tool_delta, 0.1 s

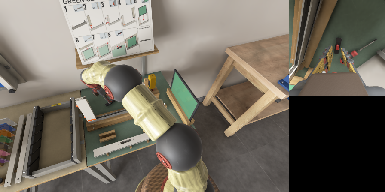R -249 796 600, 17 97 20, -79 1 61, 33. Base. Head -19 52. Camera 867, 0 79 62, 100 -1 0

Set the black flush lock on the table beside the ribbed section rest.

R501502502498501499500 B500500500
